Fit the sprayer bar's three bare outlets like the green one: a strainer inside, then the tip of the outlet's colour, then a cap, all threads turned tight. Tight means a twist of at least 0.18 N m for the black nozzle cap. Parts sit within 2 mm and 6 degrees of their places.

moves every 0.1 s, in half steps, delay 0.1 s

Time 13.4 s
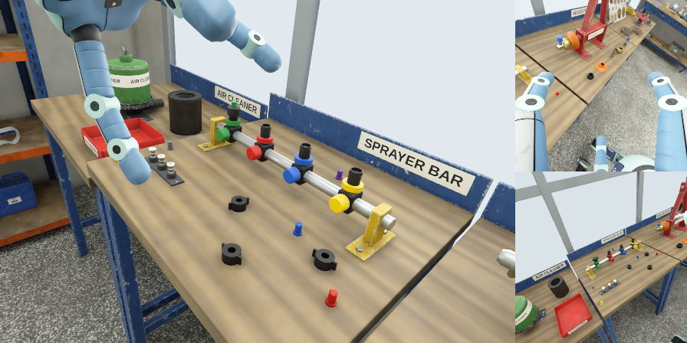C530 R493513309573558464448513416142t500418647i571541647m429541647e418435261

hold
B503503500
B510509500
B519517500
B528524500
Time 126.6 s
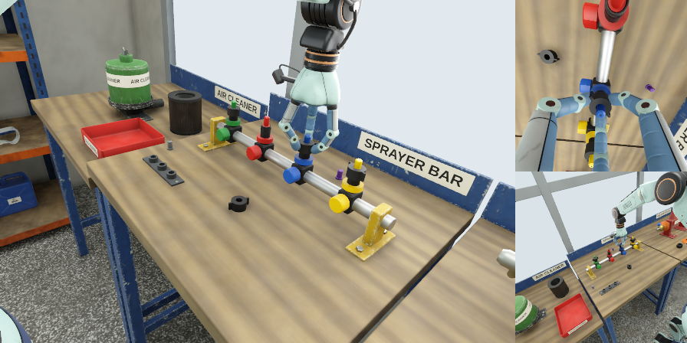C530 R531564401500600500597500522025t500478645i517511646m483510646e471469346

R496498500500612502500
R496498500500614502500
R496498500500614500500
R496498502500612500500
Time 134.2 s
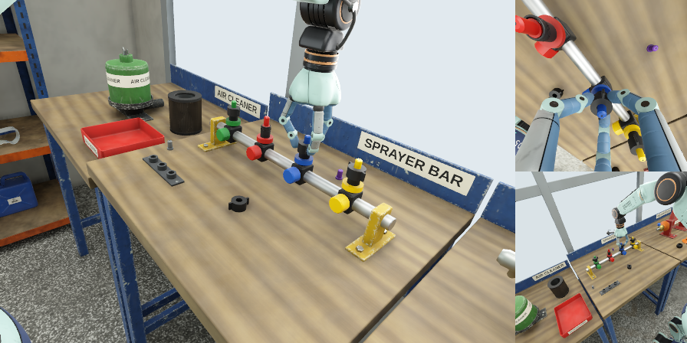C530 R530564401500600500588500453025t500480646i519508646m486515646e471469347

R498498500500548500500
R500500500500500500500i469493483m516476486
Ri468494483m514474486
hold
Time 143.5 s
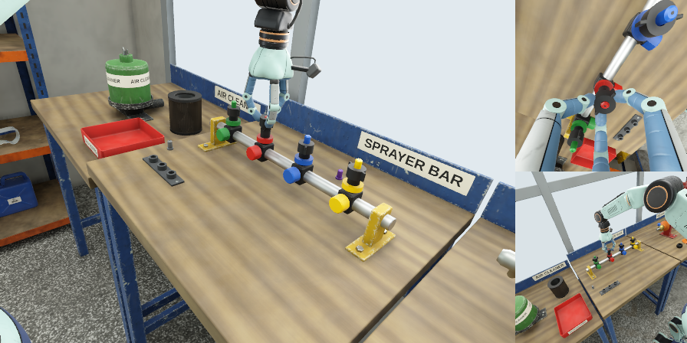C530 R510561425500600500425500434025t500483646i524513646m486508645e463472357

R500510500
R500510500
R500510500
Rt499515493i481487491m518488489
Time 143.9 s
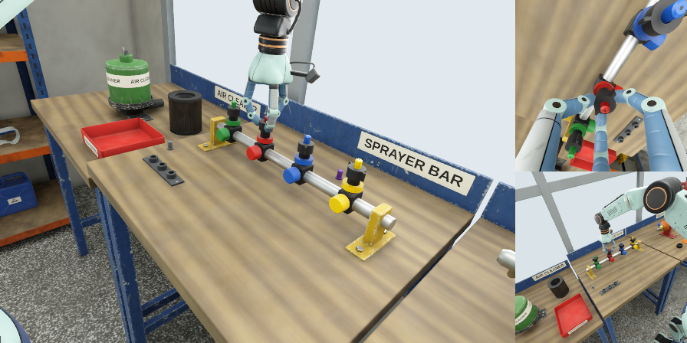C530 R510563425500600500425500434025t500483646i524513646m486508645e463472358

R500500500t499518490i478485488m521486486
Rt499519490i477485487m522486485
hold
hold
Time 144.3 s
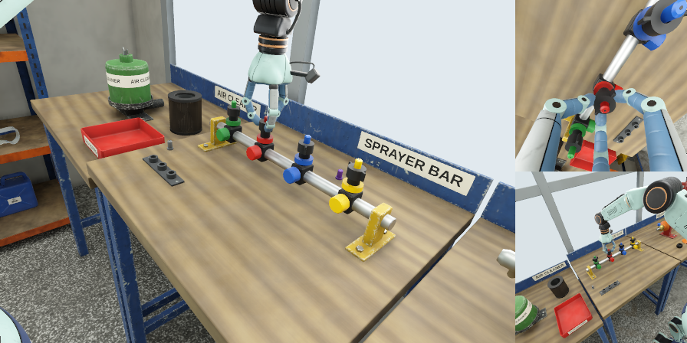C530 R510563425500600500425500434024t500483646i524513646m486508645e463472358

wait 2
R502502500500504500500t499516492i480487490m519488488
R502502500500538500500t499513493i483488492m516489490
R500502500500580500500t499515492i481487491m518488489
R500502500500602500500t499518491i478486489m521486487
R500502500500606500500t499521489i475486487m522486485
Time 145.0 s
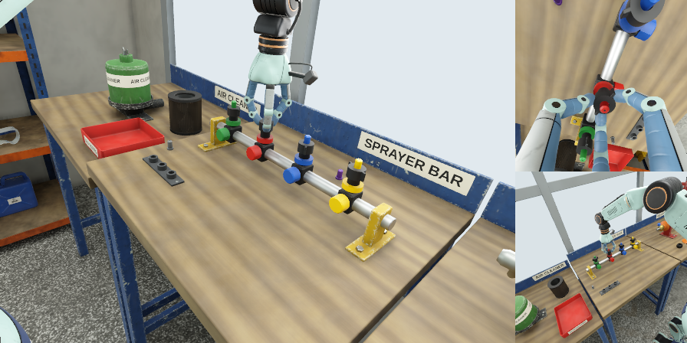C530 R511563425500600500409500459025t500482646i524512646m486508645e463472358

R498504500500606502500t499521489
R496504500500604502500t499521489
R494502500500606502500t499521489
R492502501500608502500
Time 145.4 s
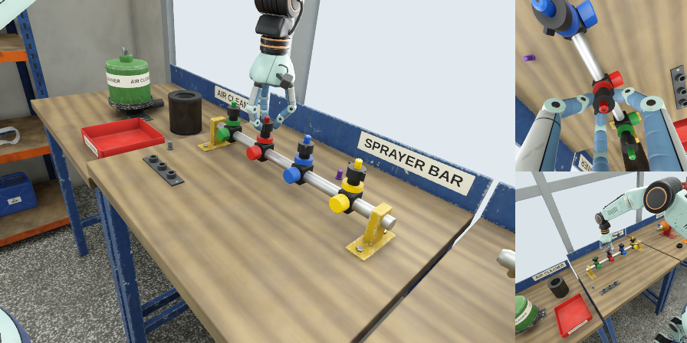C530 R511563425500600500406500535024t500481646i524511646m486507645e463472358

R492504503500606502500
R490504505500604502500t499522488i477489488
R490502505500606502500
R490502507500606502500
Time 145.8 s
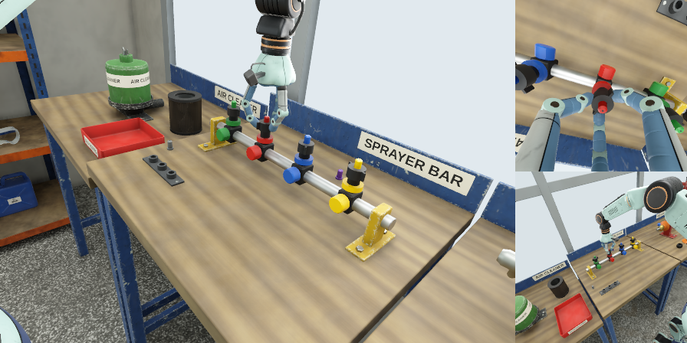C530 R512563424500600500460500592025t500480646i523510645m485505645e463472358

R489504509500608500500
R489504511500606500500t499524488i480488489m524491485
R491502511502604502500t500523489i477488487m526491484
R493502513502604502500
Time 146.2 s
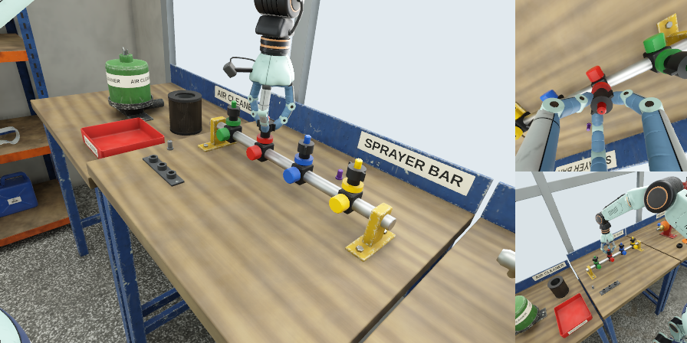C530 R512563424501600499537501593025t500479646i520512645m483503645e463472358

R493502513502606500500
R493502515502606500500
R495502514502606500500i481485488m529493484
R497504514502604498500i483483488m530493483
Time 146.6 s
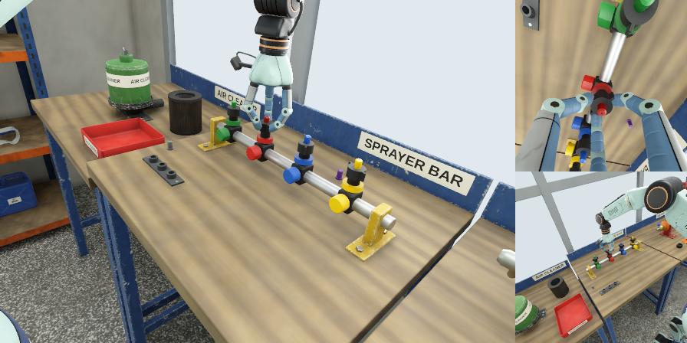C530 R511563423500600499592501539025t500480646i517514645m481502646e463472358

R499504514502604498500
R499502514502604500500
R501502514502608500500i483481487
R501504512502604498500
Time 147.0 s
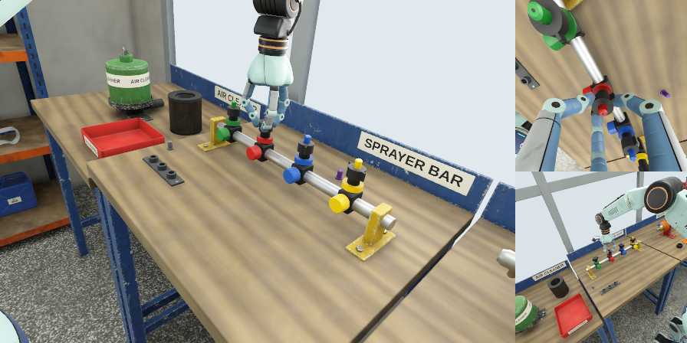C530 R510564424499600499592500462025t500482646i517516645m481504646e463473358

R503502512502604498500
R503502510502606498500t500518490i482479487
R505504510502606498500
R505504508500604498500
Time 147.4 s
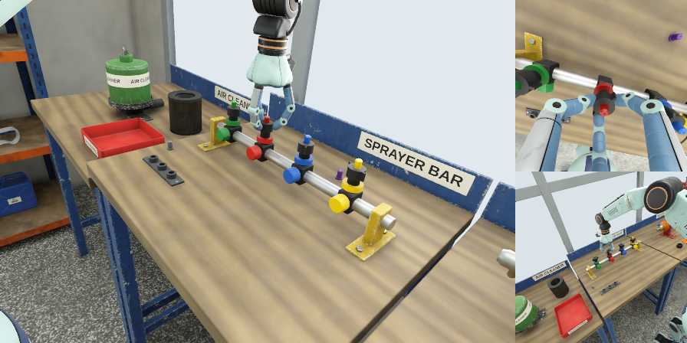C530 R510564424499600500538500407024t500483646i519516645m482506646e463472358

R504504506500606500500
R504504506500582500500
R504502504500540500500t500517491i478482486m526486482
hold
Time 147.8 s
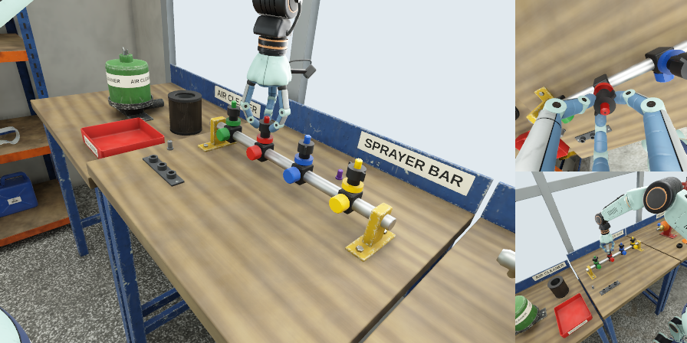C530 R510564425499600500467499406024t500483645i522514646m485508645e463473358

hold
R502500500500500500500i476483486m525485483
hold
Ri475484486m525485483
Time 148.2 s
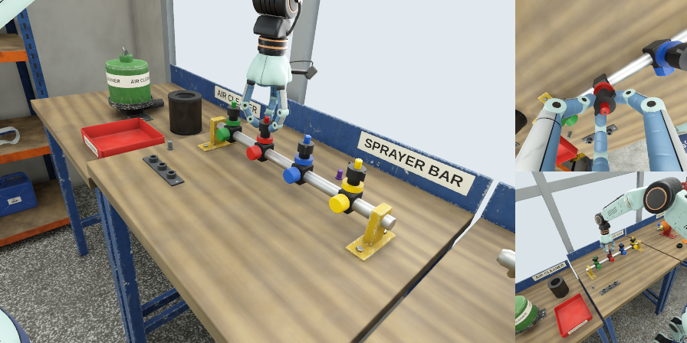C530 R510564425499600499462499408024t500483645i522513646m485508645e463473358

hold
R500500500500500500500
Ri475484485
hold
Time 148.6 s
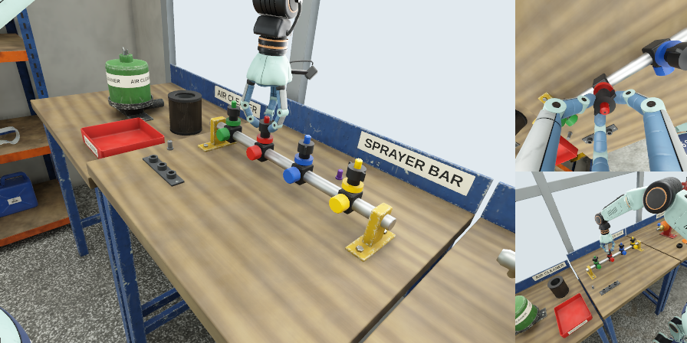C530 R510564425499600499462499408024t500483646i522514646m485507645e463472358

hold
Rt500517492i475486486m523486484
Rt500508497i487493495m512493494
Rt500499500i500499500m500501500
Rt500498500i502501500m498501500
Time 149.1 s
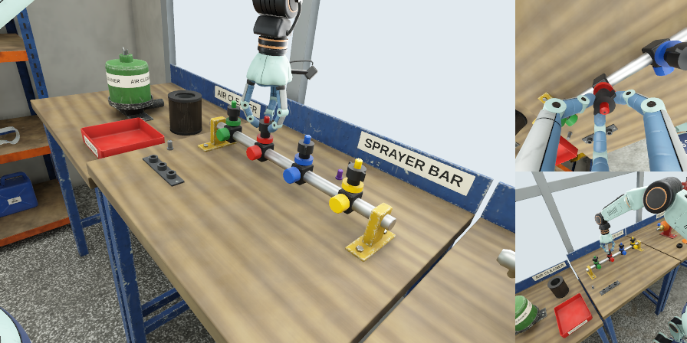C530 R510564425499600499462499408025t500482646i522514646m484507646e463472358

Rt500496500i504502500m497502500
Rt500487500i511505500m488508500
Rt500486500i513505500m486510500
Rt500491500i509503500m491507500
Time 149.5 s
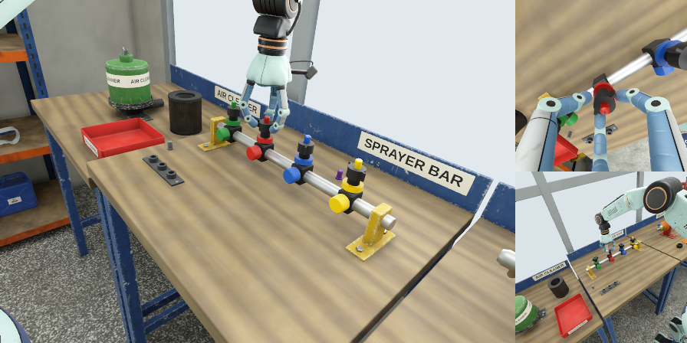C530 R510564425499600499462499408043t500472646i529518646m477512646e463472358

Ri500499500
R502500502502470498500i494497500
R502502502502426498500
R502502502500400500500m500500501
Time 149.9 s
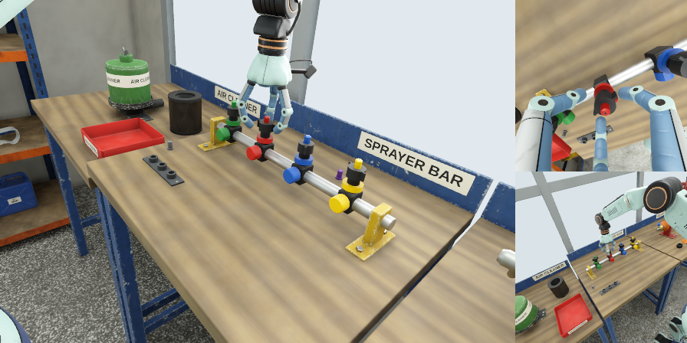C530 R510564425500600500477500403053t500467646i531518646m471517646e463472358

R502502502500392500500
R500500500500394500500
R500500500500394500500
R500500500500392500500
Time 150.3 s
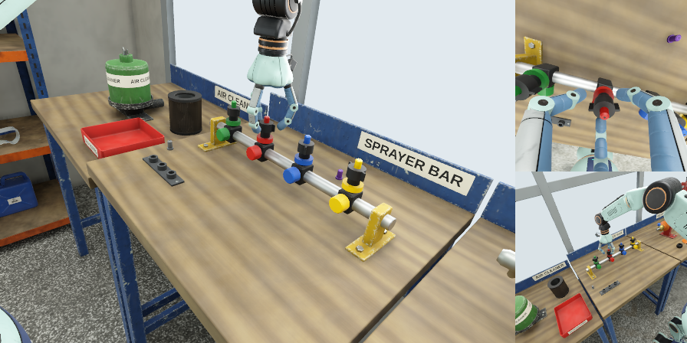C530 R510564425500600500553500415051t500467646i529517646m470517647e463473358

R500500500500392500500
R500500500500392500500
R500500500500394500500
R500500500500392500500
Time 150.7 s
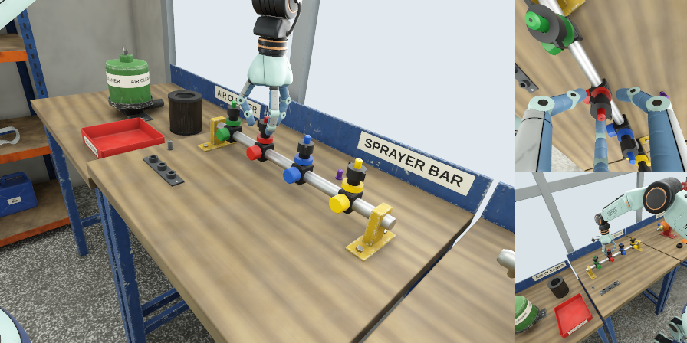C530 R510564425500600500598500481051t500467646i529517646m470517647e463473358

R500500500500394502500
R500500500500392502500
R500500500500392500500
R500500500500394500500
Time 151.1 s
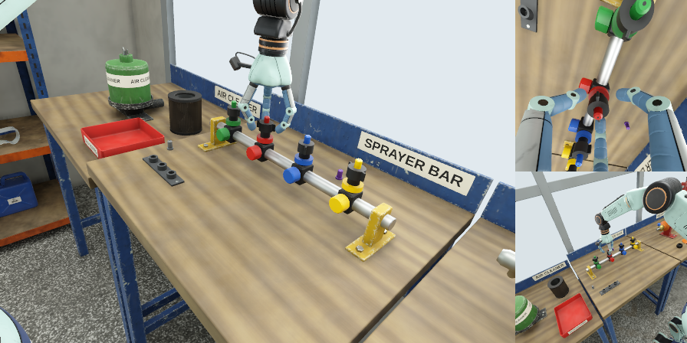C530 R510564425500600500582500557052t500467646i529517646m470517647e463473358

R500500500500394500500
R500500500500394500500
R500500500500392500500
R500500500500392500500
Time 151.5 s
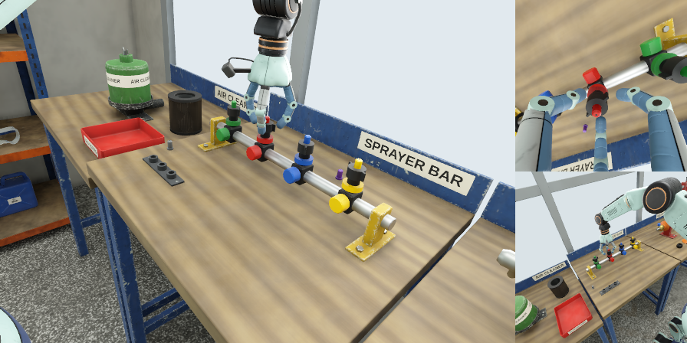C530 R510564425500600500516500599051t500467646i529517646m470517647e463473358

R500500500500394500500
R500498500502394500500
R500498500502392500500
R500500500500392500500
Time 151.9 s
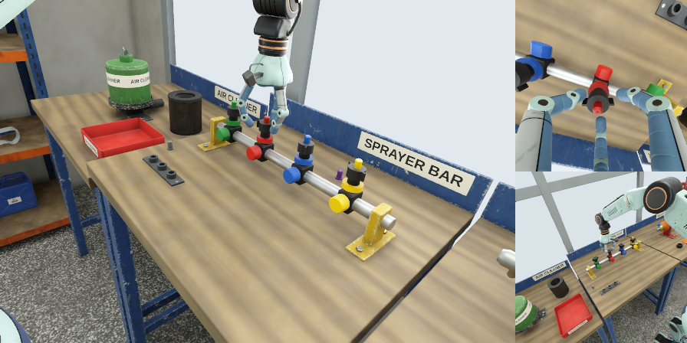C530 R510564425500600500440499580051t500467646i529517646m470517647e463472358

R500502500500392500500
R500500502500392500500
R500500500500392498500
R500500500500420498500
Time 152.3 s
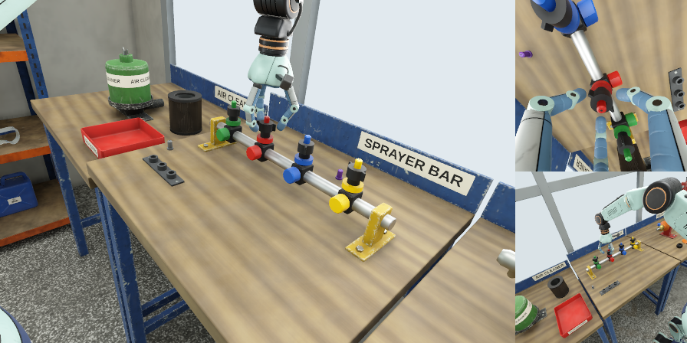C530 R510564425500600500401500512052t500466646i529517646m470517647e463473358

R500500500500462500500
R500500500
Rm502499499
Rt500504500i497498500m505497499
Rm505498500
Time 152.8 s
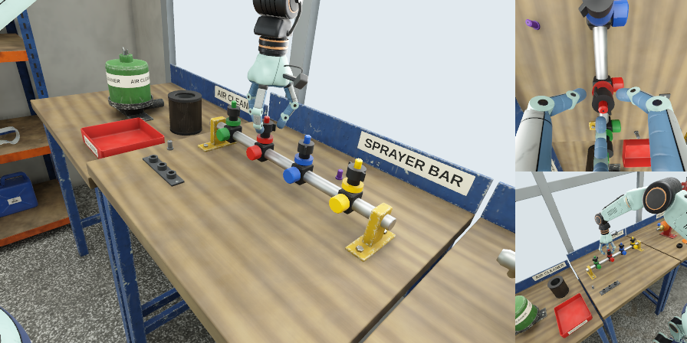C530 R510564425500600500401500485051t500467646i529517646m471516647e463473358

Rt500504500i497498500m504498500
Rt500504500i497498500m504498500
Rt500504500i497498500m504498500
Rt500504500i497498500m504498500
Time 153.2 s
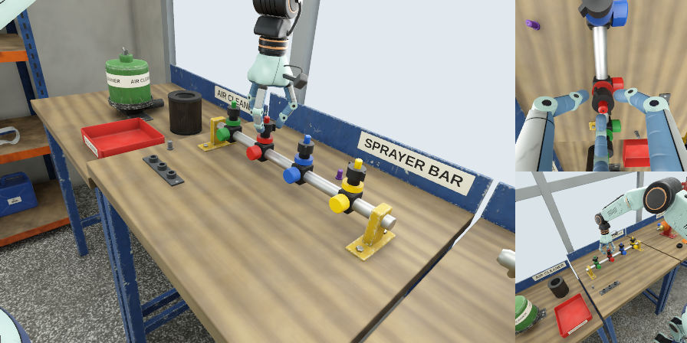C530 R510564425500600500401500486041t500472646i526515646m476514646e463473358

Rt500504500i497498500m504498500
Rt500504500i501500500m504498500
Rt500504500m504498500
Rt500504500m504498500
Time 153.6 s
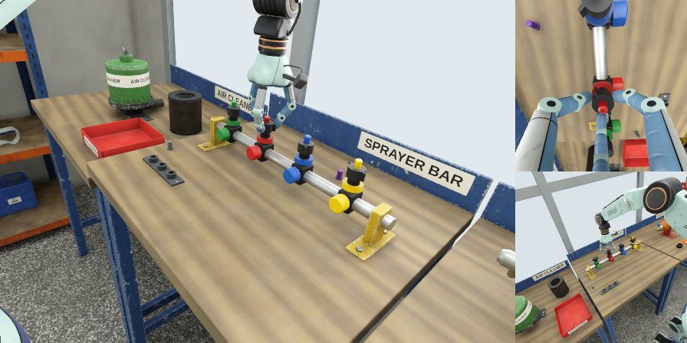C530 R510564425500600500401500486033t500477646i524514646m481511646e463473358

Rt500499500m504498500
Rt500499500m504498500
Rm504497500
Ri500501500m504497500
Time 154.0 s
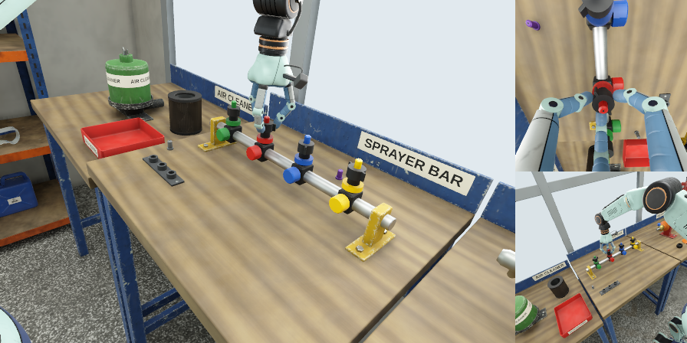C530 R510564425500600500401500486030t500477647i525514646m485509647e463473358

Rt500504498i495498498m505497497
Rt500510496i488494496m511494493
Rt500510496i488493496m512493493
Rt500511496i487492495m514492492
Rt500513495i485490493m516491490
Rt500514494i484490492m517490489
hold
Rt500513494i484489492
Rm517491490
R500498498500530500500
R500498498500574500500
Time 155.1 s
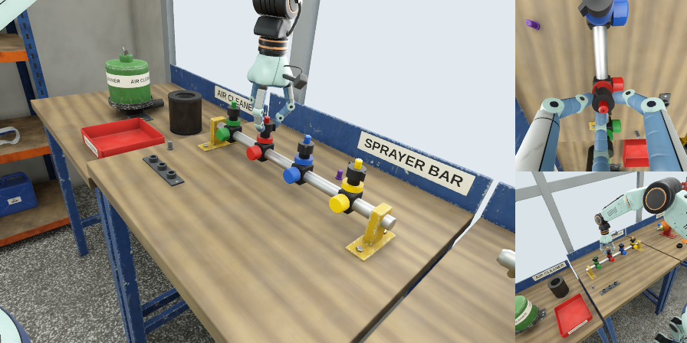C530 R510564425500600500401500486024t500480646i522514645m487507646e463473358

R500500498500602500500t500514493i482489491m518490489
R498500498500610500500t500517492i479488490m520489487
R496500498500614500500t500519490i477488488m522488485
R494500498500612502500t500521489i477487487m523488484
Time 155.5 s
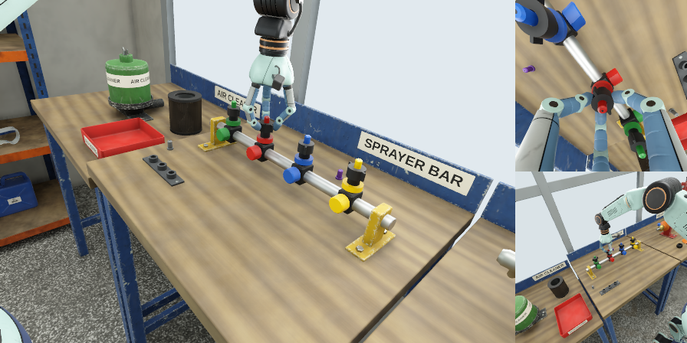C530 R511564425501600500413500550024t500479646i522512645m487506646e463473358

R492498501500614502500m524489484
R490498501500612502500
R490500503500612502500
R488500505500612502500
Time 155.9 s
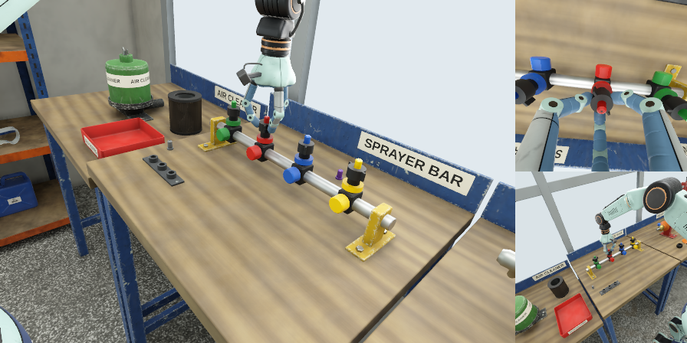C530 R512564424500600500479500598024t500479646i520512645m486505646e463473358

R486498507500614500500i480487488
R487498509500612500500
R489500511502612500500i479486487m526489482
R489500513502612500500
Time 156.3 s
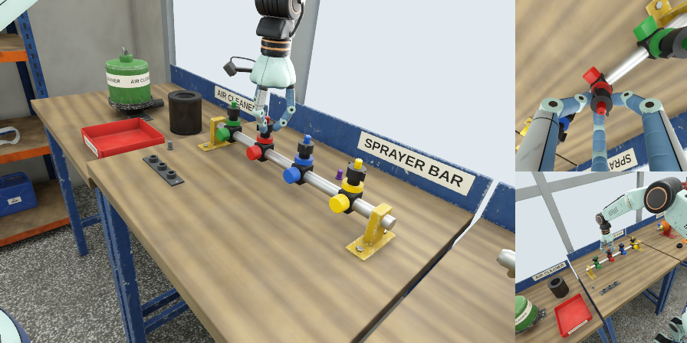C530 R512564423500600499559501581024t500478646i518513645m485504646e463473358

R491498515502612500500
R491498515502614500500
R493498515504612500500
R495498516504612500500
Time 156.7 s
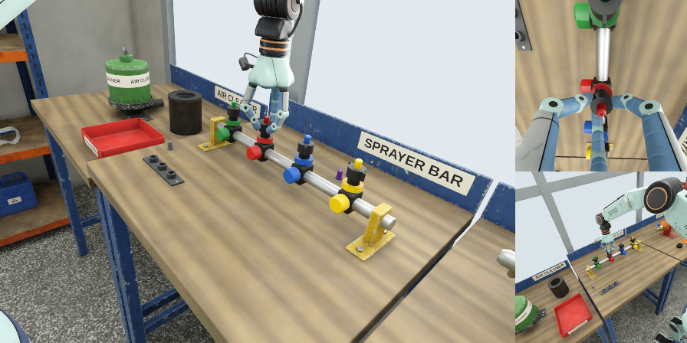C530 R511564423500600498599500511024t500479646i515516644m482503646e463473358

R497498516502612500500
R499498514502614498500
R501498514502614498500
R501498512502612498500
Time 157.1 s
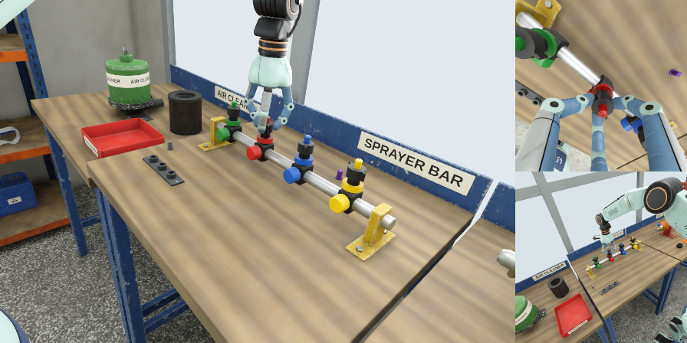C530 R510564424499600499575500434024t500481645i514518644m482504646e463473358

R503498512502612498500t500517491
R503498510502612498500t500516492i482482488m527488483
R503498510502584498500t500508496i491491495m514494493
R503498508502538500500t500499500i499500500m499500500
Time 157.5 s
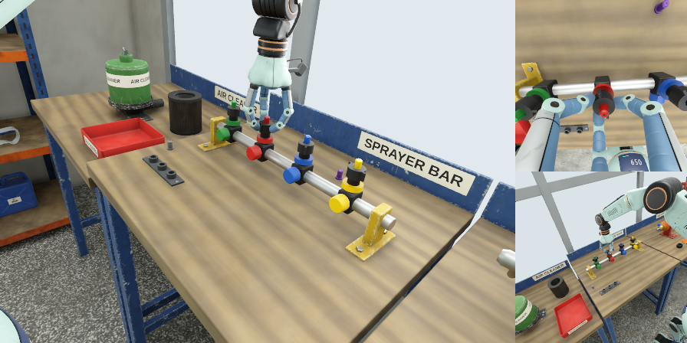C530 R510564424499600499502499400024t500482645i515519645m483505646e463473358

Rt500497500i501500500m498501500
Rt500495501i503501500m496501500
Rt500488501i511502500m488508499
Rt500489501i513503500m487510499
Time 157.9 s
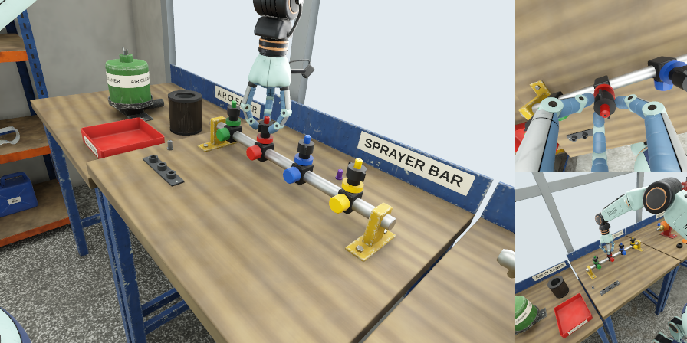C530 R510564425499600500485500401031t500479645i517522645m480507647e463473358

Rt500491501i514498501m492508500
Ri505495501m498504500
R500500500500472500500i500495501
R500500500500428500500t500499500
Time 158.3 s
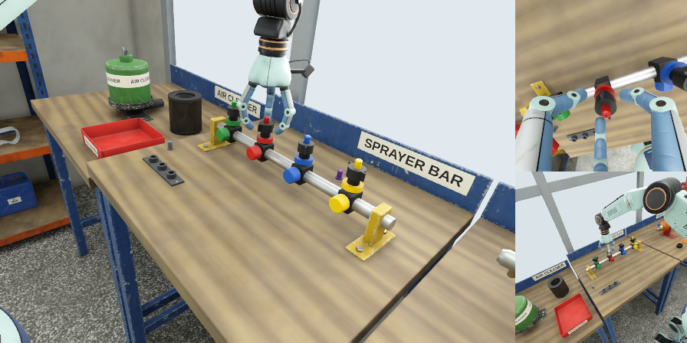C530 R510564425499600500485500401054t500467647i532520646m470516646e463473358

R500500500500398500500i498498500m501500500
R500500500500390500500
R500500500502390500500
R500500500502388500500
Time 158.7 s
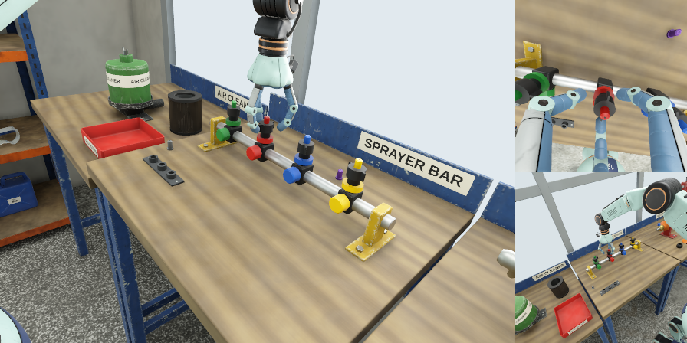C530 R510564425500600500549500413052t500467647i529517646m470517646e463473358

R500500500500388500500
R500500500500390500500
R500500500500386500500
R502500500500390500500
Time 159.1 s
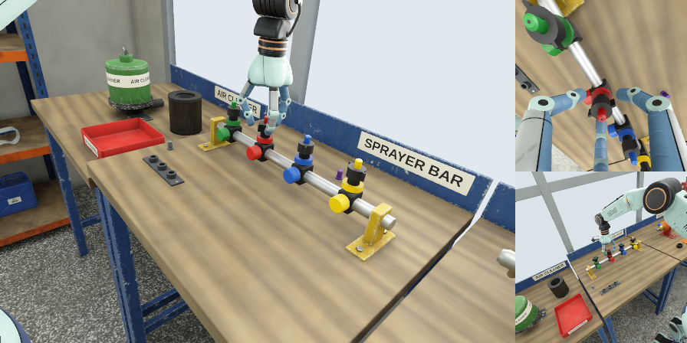C530 R510564425500600500598500479052t500467647i529517646m471517646e463473358

R500500500500388500500
R500500500500390500500
R500500500502388500500
R500500500500388500500
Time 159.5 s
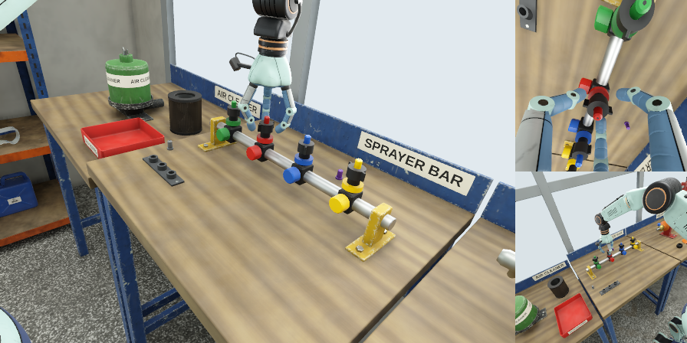C530 R510564425500600500582500558052t500467647i529517646m471517646e463473358

R500500500500388500500
R500500500500390500500
R500500500500388500500
R500500500500388500500
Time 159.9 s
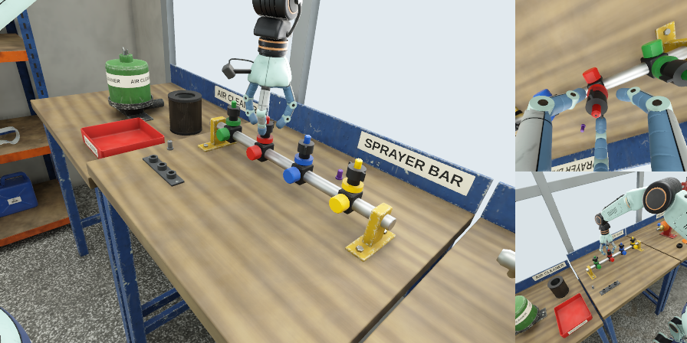C530 R510564425500600500512500599052t500466647i529517646m471517646e463473358

R500500500500390500500
R500500500500390500500
R500500500500418500500
R500500500500462500500
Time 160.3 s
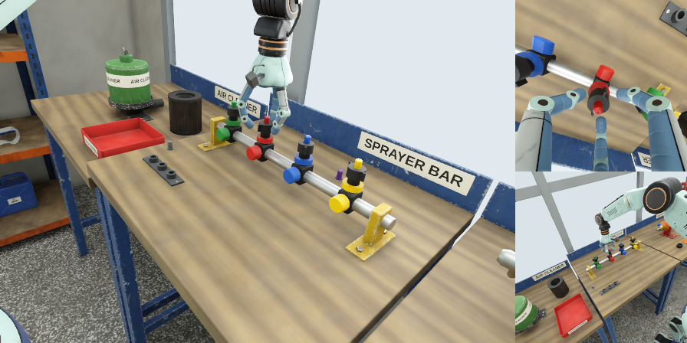C530 R510564425500600500434500575052t500466647i529517646m471517646e463473358

hold
Rt500501500
Rt500505500i496498500m504498500
hold
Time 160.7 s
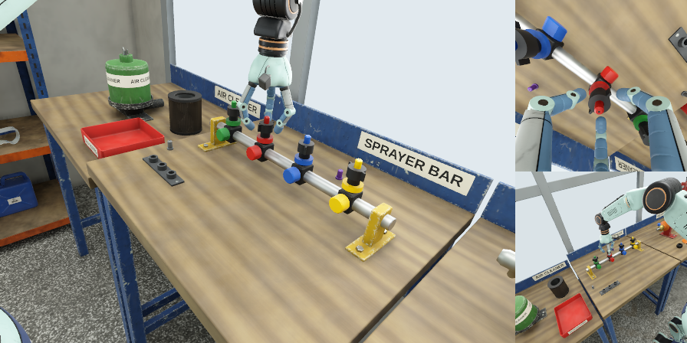C530 R510564425500600500422500563051t500467647i529517646m471517646e463473358

Rt500505500i496498500
Rt500505500i496498500m504498500
Rt500505500i496498500
Rt500501500i496498500m504498500
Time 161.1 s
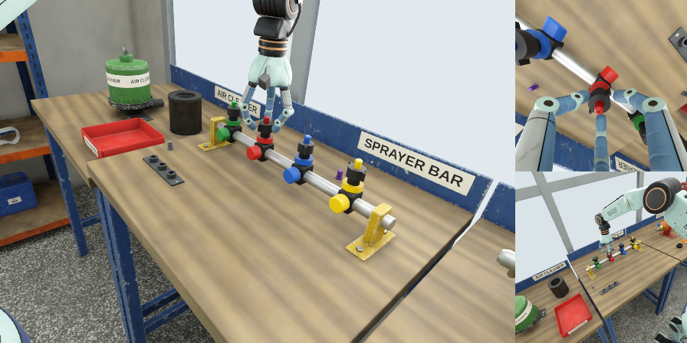C530 R510564425500600500423500563040t500473647i524514646m475514646e463473358

Rt500499499i496497500m504498500
Ri496497500
Ri496497500m504498500
Ri496498500m504498500
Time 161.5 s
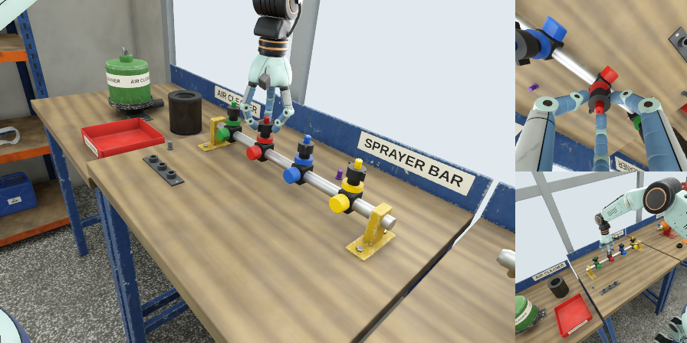C530 R510564425500600500423500563034t500472646i520512647m479512646e463473358

Rt500499500i501500500m504498500
Rm504498501
Rm504498500
Rm504497500
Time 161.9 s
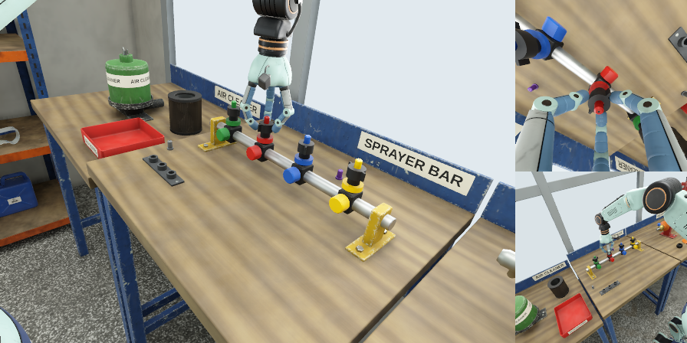C530 R510564425500600500423500563031t500471646i520512647m484510647e463473358

Rm505497500
hold
Rt500505499i492496497m507496496
Rt500513495i482490491m516490489
Rt500520491i474485484m524486481
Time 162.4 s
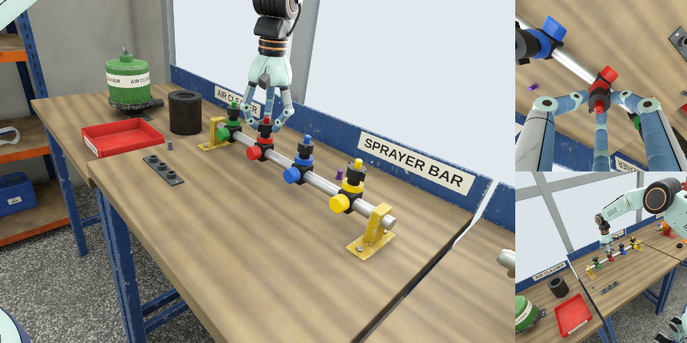C530 R510564425500600500423500563026t500473646i519511646m487507647e463473358

Rt500519491m525486481
Rm524486482
hold
Rt500518492
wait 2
R500498498500526500500
R500498498500568500500
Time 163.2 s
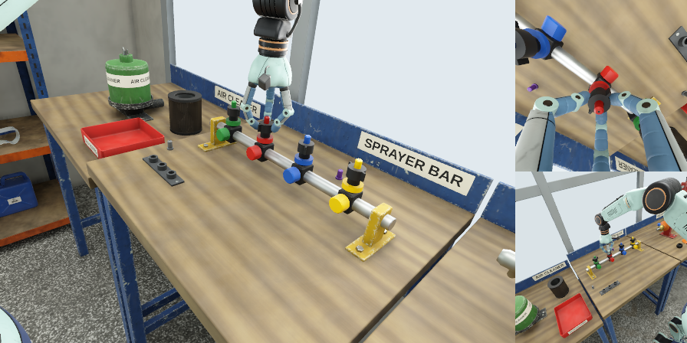C530 R510564425500600500424500565024t500474645i517511645m489507646e463473358

R500498498500594500500
R498498498500602500500
R496498498500604500500
R494498498500604500500
